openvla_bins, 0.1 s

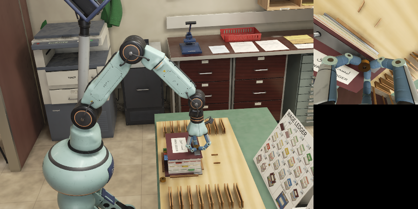R 187 205 1719, 6 90 44, 15 42 -89, 21, tips 0 -20 131, 9 13 130, -15 13 132. Base. Camera 1058, -5 -90 -44

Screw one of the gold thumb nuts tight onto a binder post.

128 128 127 127 122 127 46 128 126 128 130 129 128 126 128 128 128 128 128
